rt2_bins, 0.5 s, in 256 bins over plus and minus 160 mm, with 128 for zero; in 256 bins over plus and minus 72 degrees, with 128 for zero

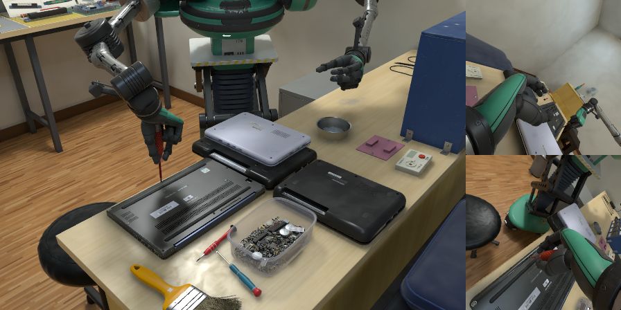R 528 -228 89, 16 -3 -99, -88 44 -16, 9, tips 15 33 124, 24 58 125, 6 56 125, -10 43 56, -22 42 51. L 363 211 207, 37 -93 -2, -93 -36 -3, 42, tips 15 -18 124, 23 -75 126, 6 -75 125, -10 -40 66, -21 -39 60. Base. Camera 1373 -137 584, -85 8 -51, 11 99 -2

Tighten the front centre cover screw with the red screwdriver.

0 129 128 126 128 128 91 253 128 128 128 128 128 128 128 128 128 128 128 128 128 128 128 128 128 128 128 128 128 143 128 128 128 128 128 128 128 128 128 128 128 128 128 128 128 128 128 128
